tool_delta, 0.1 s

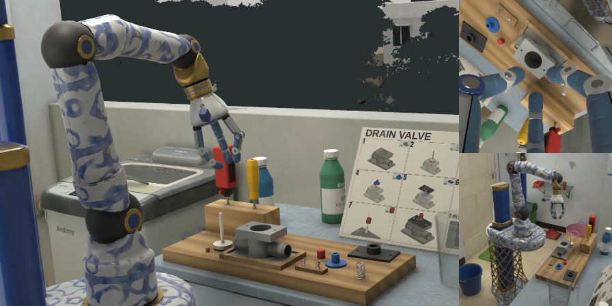R -28 331 1556, 31 95 -5, -81 29 51, 29, tips 0 -22 146, 19 12 147, -19 11 147. Base. Camera 1491, -1 20 98, 100 7 0

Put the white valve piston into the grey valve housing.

R469544495478482541501i500499501m499500501 B500500500
